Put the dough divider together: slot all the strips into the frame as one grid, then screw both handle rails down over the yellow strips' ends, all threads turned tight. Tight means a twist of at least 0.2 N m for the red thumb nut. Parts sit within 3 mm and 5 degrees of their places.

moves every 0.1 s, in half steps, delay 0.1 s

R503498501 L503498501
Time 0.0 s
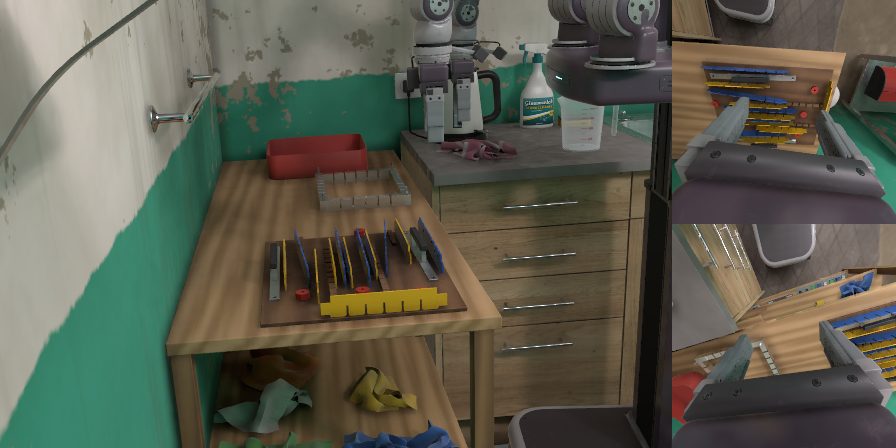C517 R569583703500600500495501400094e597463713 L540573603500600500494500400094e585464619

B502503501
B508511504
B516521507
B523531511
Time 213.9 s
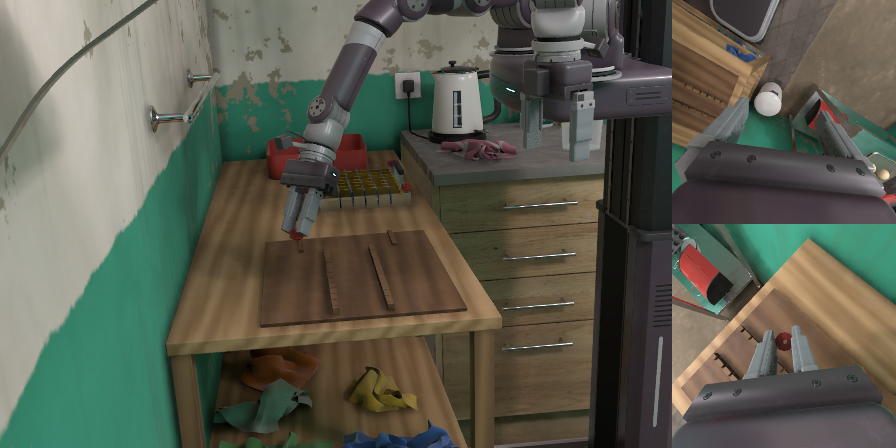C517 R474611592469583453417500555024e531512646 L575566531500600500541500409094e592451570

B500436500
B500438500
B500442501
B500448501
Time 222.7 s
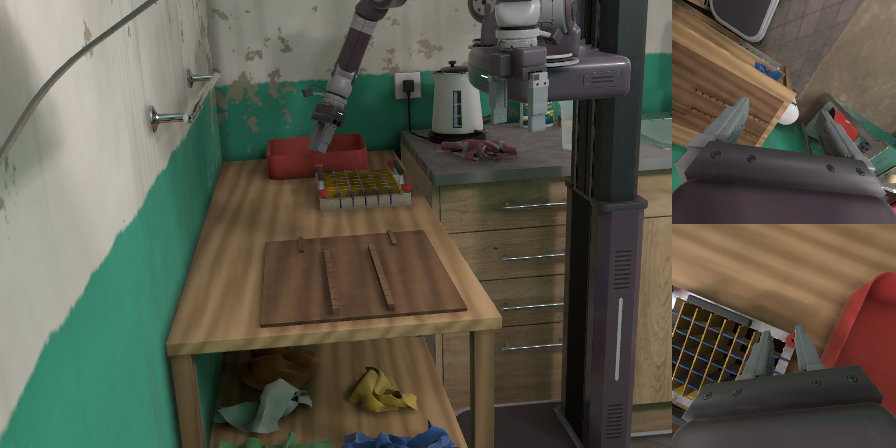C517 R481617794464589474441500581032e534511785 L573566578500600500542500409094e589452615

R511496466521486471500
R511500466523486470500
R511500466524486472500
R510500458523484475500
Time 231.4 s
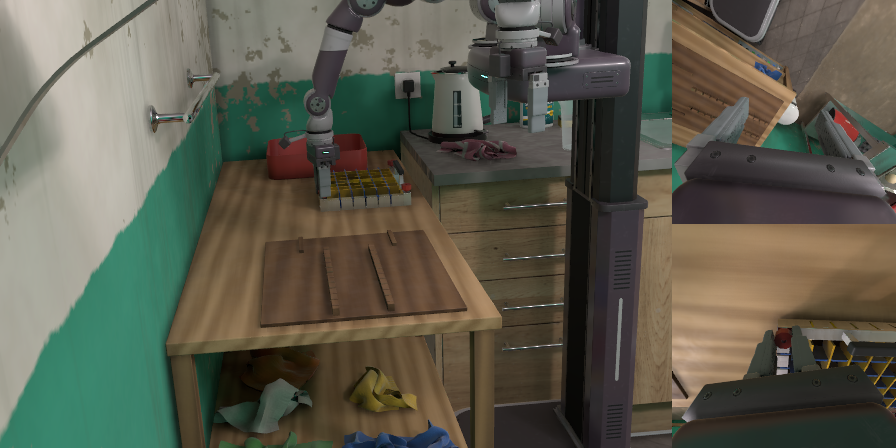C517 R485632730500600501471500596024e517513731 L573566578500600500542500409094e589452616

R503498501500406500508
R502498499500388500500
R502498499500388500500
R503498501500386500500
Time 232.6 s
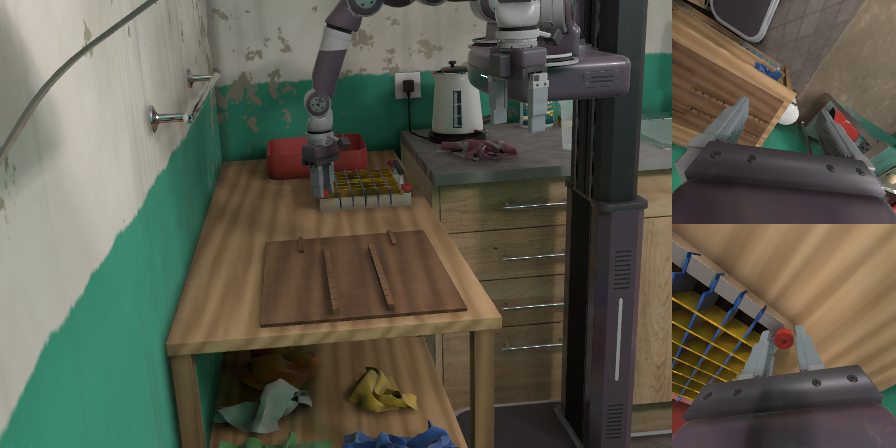C517 R485632729500600501460501409032e516513731 L573566578500600500542500409094e589452616

R501498502500388500500
R501498502500386500500
R503498501500386500500
R503498501500388500500
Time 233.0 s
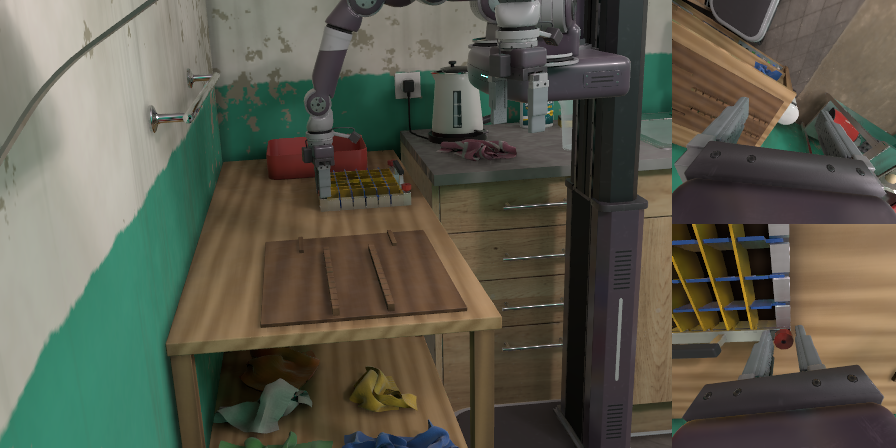C517 R485632730500600501541500409032e516513731 L573566578500600500542500409094e589452616

R503498501500388500500
R503498501500388500500
R501498502500388500500
R501500502500388500500
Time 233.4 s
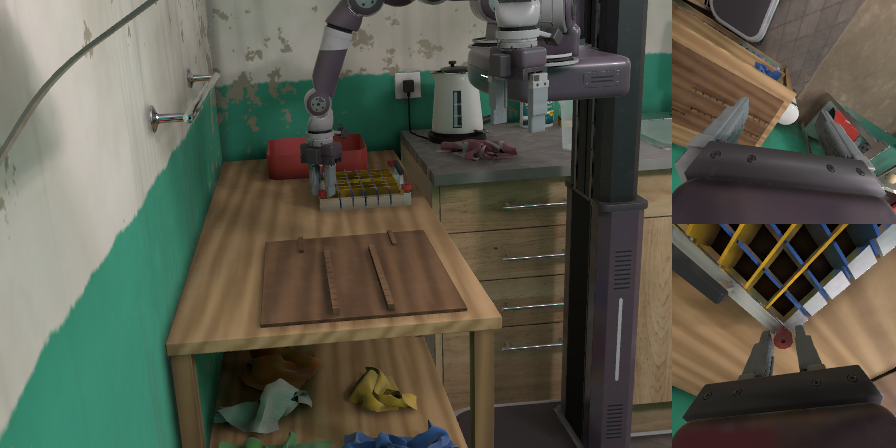C517 R485632730500600501595500469032e516513731 L573566578500600500542500409094e589452616

R503500501500388500500
R503498501500388500500
R500498500500386500500
R500498500500386500500
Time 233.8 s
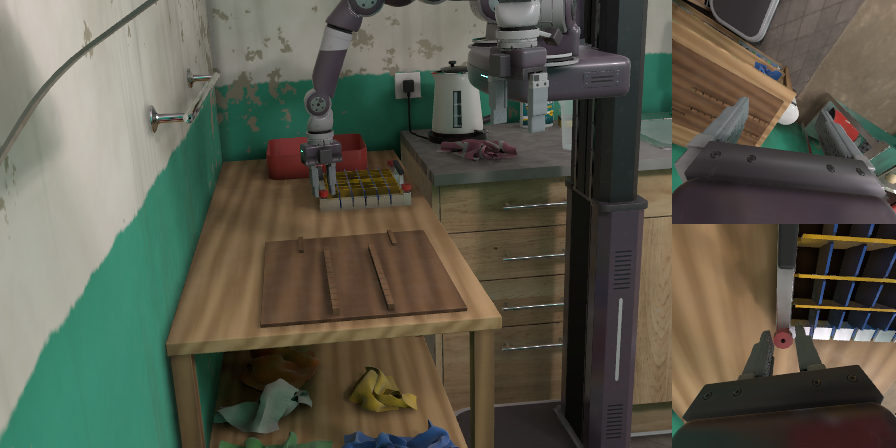C517 R485632730500600501586499550032e516513731 L573566578500600500542500409094e589452616

R503498501500390500500
R503498501500390500500
R503498501500404500485
R503498501500480500500
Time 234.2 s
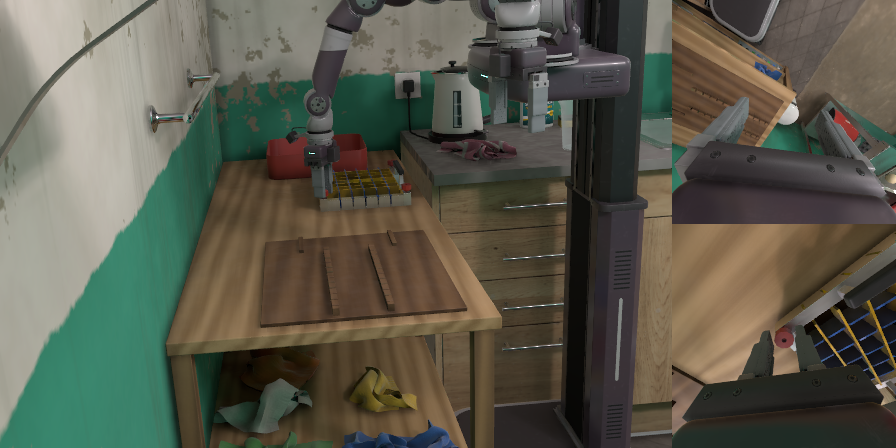C517 R485632729500600501533499594030e517513731 L573566578500600500542500409094e589452616

R503498501498564501500
R503498501500606500500
R501498502500614500500
R503498501500614500490
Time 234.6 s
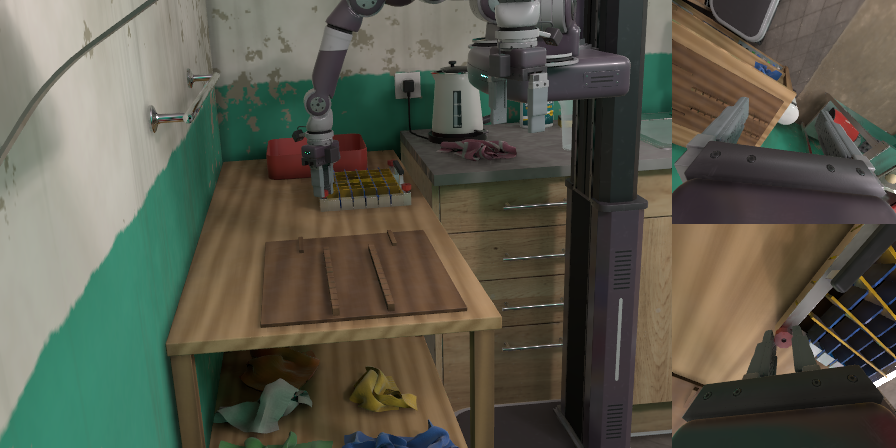C517 R485632729501600501570499572025e517513731 L573566578500600500542500409094e589452616

R503498501500612500500
R503498501500612500500
R503498503500612500500
R503498503500614500500
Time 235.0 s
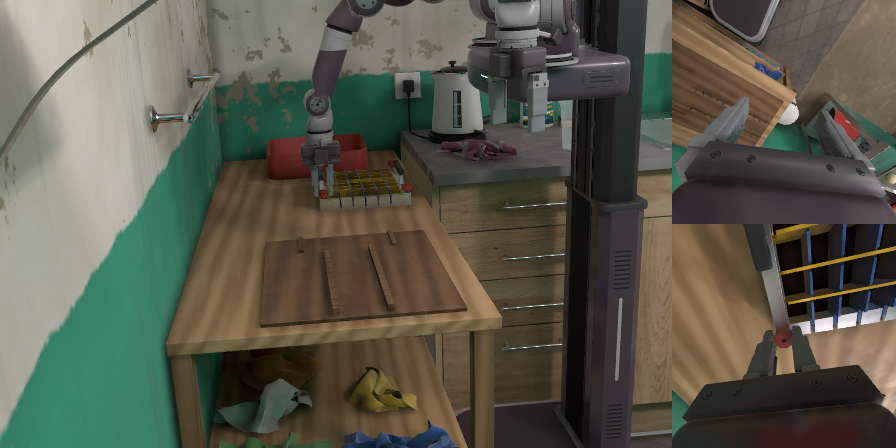C517 R485632729501600500599500486025e517513731 L573566578500600500542500409094e589452616

R503498503500614500500
R503498503500612500500
R505498502502612499500
R505498502502612499500
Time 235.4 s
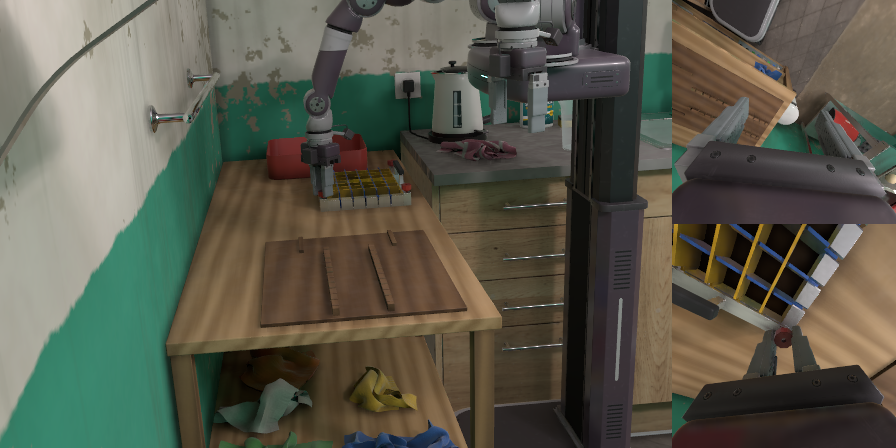C517 R484632729500600500564500423025e517513731 L573566578500600500542500409094e589452616

R505498502500612500500
R505498502500612500500
R504498501502612499500
R504498501502612499500
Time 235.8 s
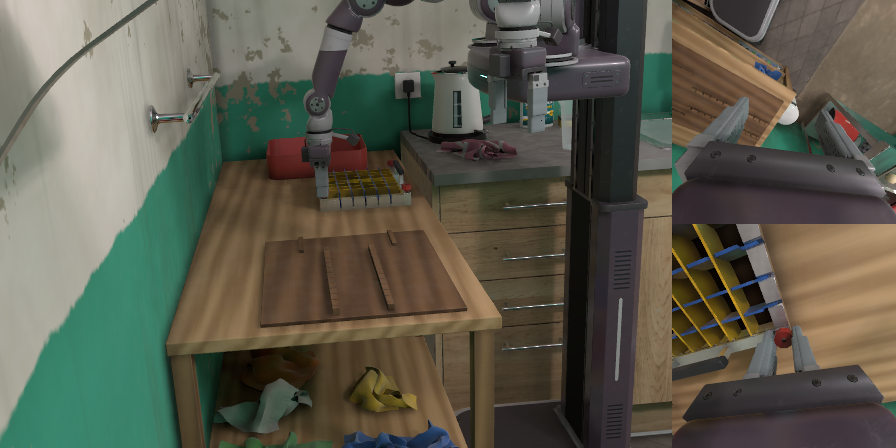C517 R484632730500600500476500403025e517513731 L573566578500600500541500409094e589452616

R504498501500614500500
R504498501500612500500e494498500 Le501500502
R504498501500612500500
R504498501500612500500
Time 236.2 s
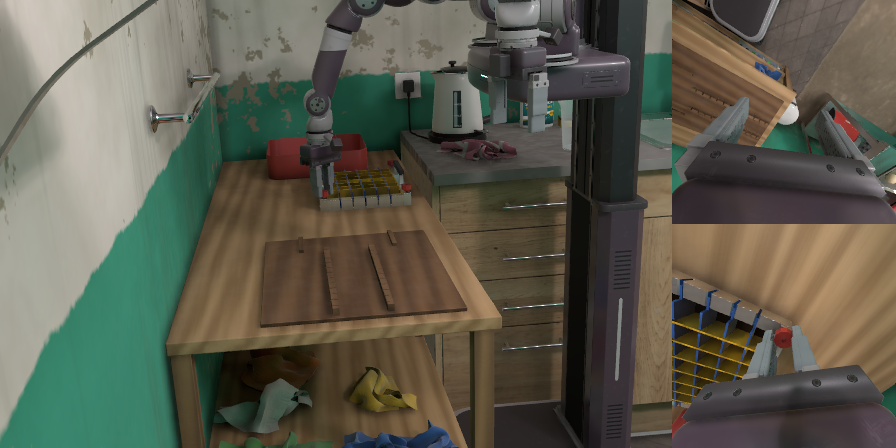C517 R485632730500600501412500453025e516513731 L573566578500600500541500409094e589452616

R504498499500612500500
R504498499500612500500
R504498499500614500500
R504498499500612500500
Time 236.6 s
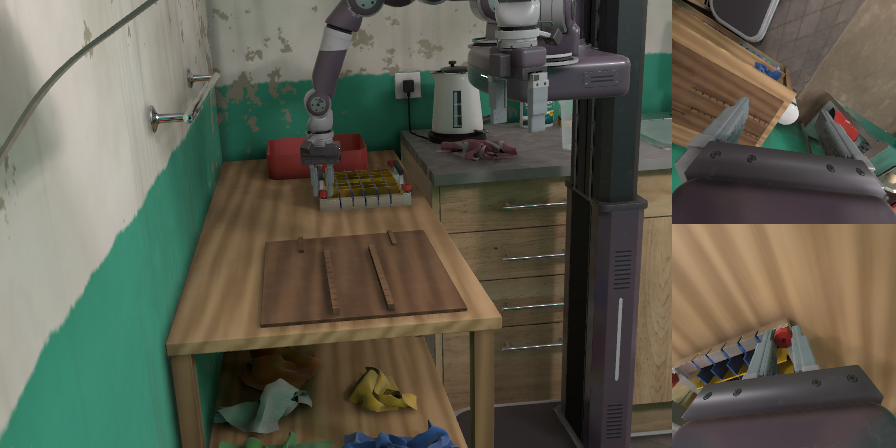C517 R485632730500600500403500524025e516513731 L573566578500600500541500409094e589452616

R502498499500612500500
R502498499500612500500
R502498499500606500500
R502498499500566500500
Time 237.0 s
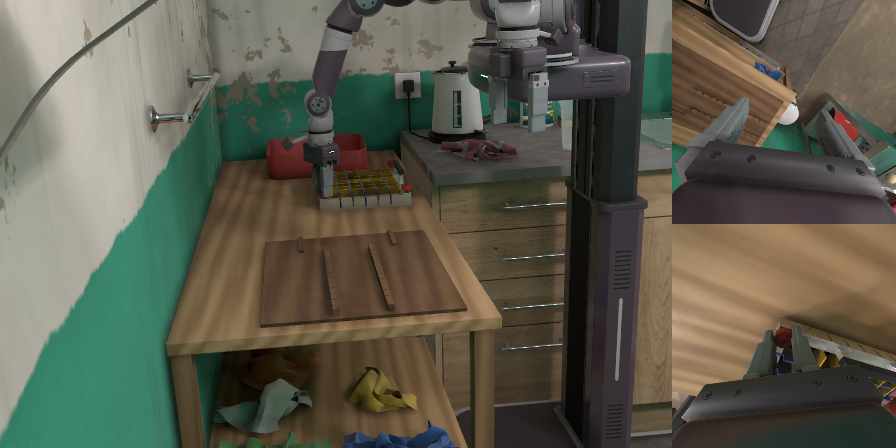C517 R485632730500600501461499592025e516513731 L573566578500600500542500409094e589452616

R502498499500522500500
hold
hold
R502498499499454498510
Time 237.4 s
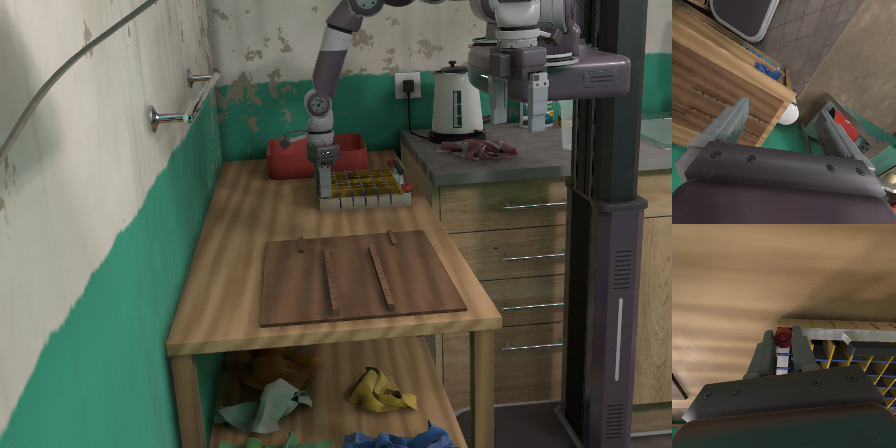C517 R485632730500600501471499596025e517513731 L573566578500600500541500409094e589452616

R502498499499408498507
R503498501498388501500
R503498501498386501500
R503500501500388500500
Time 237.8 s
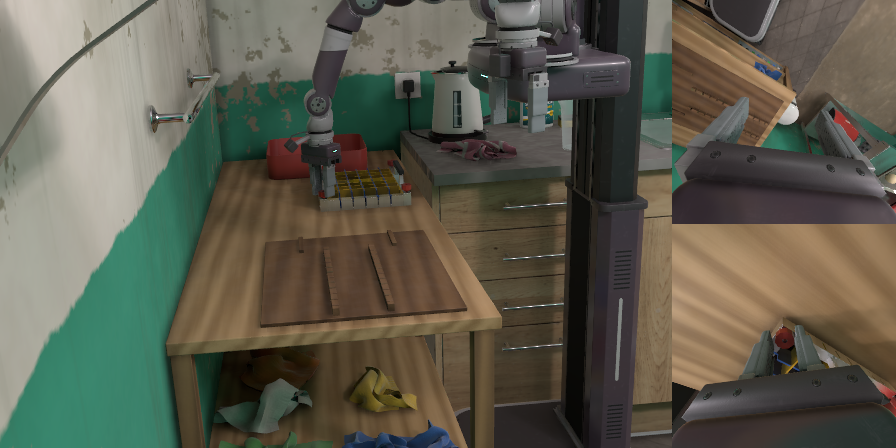C517 R485632729500600501419500559032e517513731 L573566578500600500542500409094e589452616

R501500502500388500500
R501498502500386500500
R501498502500386500500
R501498502500388500500
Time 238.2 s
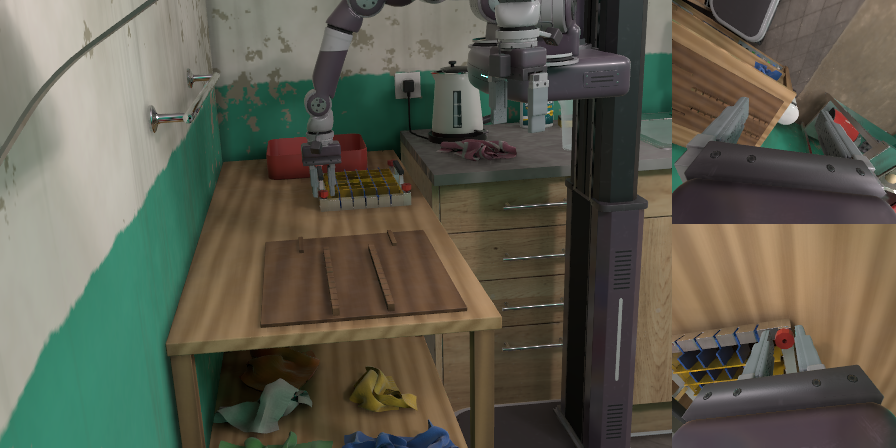C517 R485632729500600501405500469032e517513731 L573566578500600500542500409094e589452616

R501498502499388498500
R503498501499386498500
R503498501500388500500
R503498501500390500500
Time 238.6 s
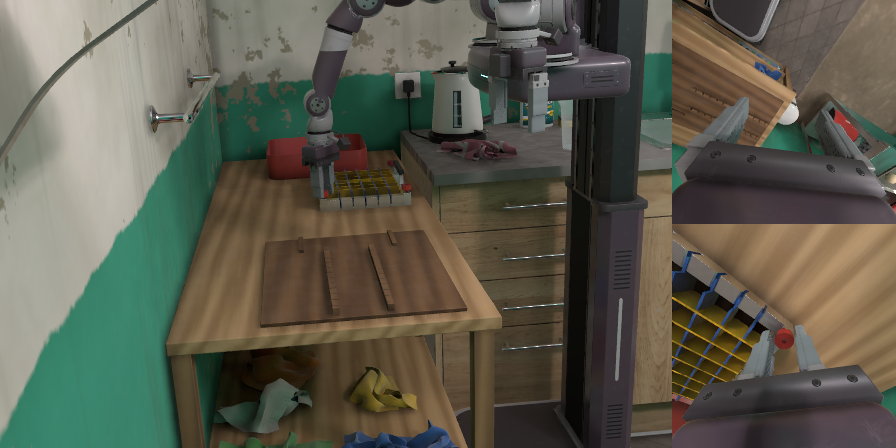C517 R485632730501600501450501413032e517513731 L573566578500600500542500409094e589452616

R503498501500388500500
R503498501500388500500
R503498501500388500500
R503500501499388498500
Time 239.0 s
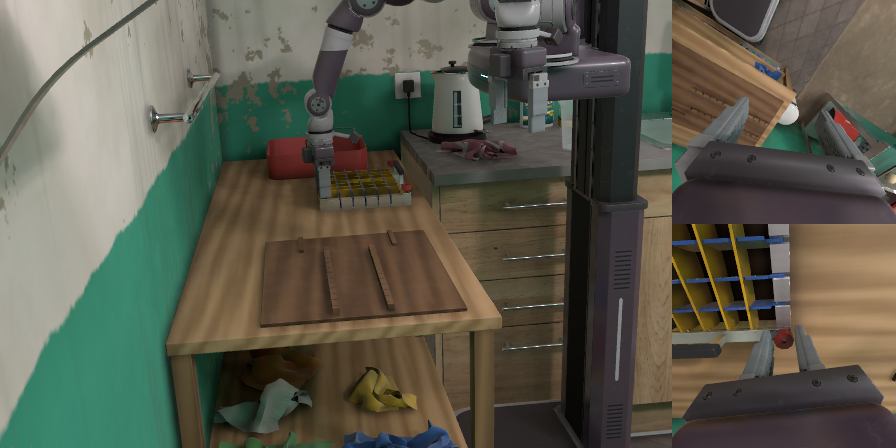C517 R485632730500600501531501405032e517513731 L573566578500600500542500409094e589452616

R501500502499388498500
R501498502500388500500
R503498501500388500500
R503498501500388500500e493496498 Le501500502
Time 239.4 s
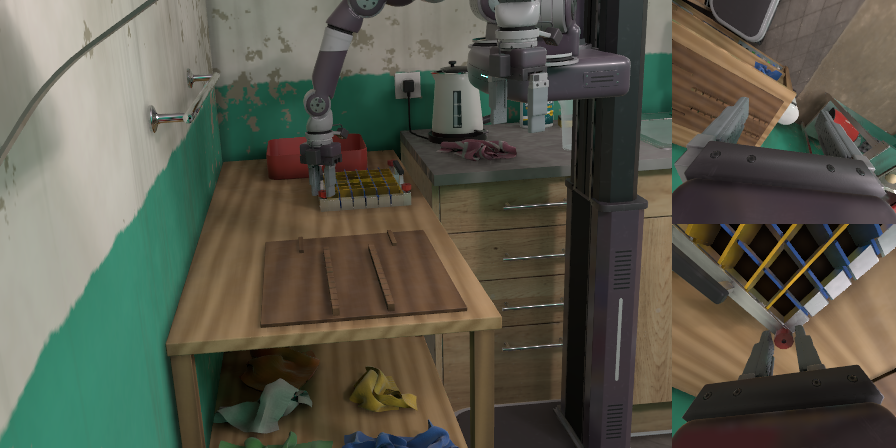C517 R485632730501600501591500459032e517513731 L573566578500600500542500409094e589452616

R503498501498388501500
R503498501498388501500
R501500502500388500500
R500498500500388500500
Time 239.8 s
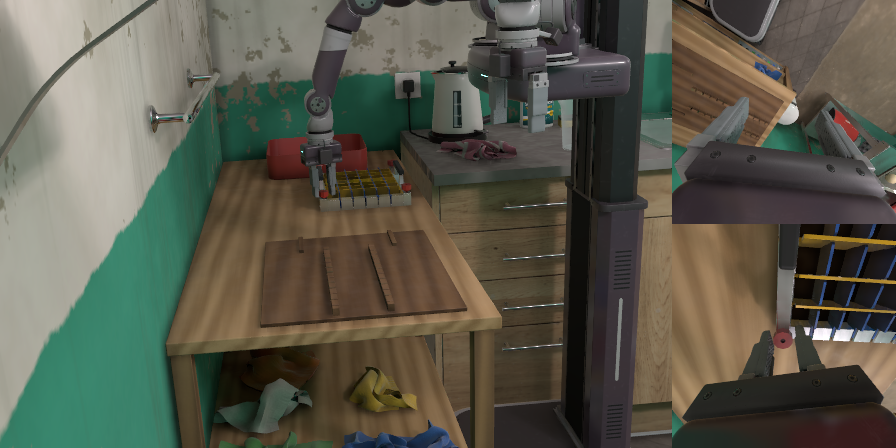C517 R485632730501600500591499540032e516513731 L573566578500600500542500409094e589452616

R502498499500388500500
R503498501500388500500
R501498502498404501485
R501498502498482501500
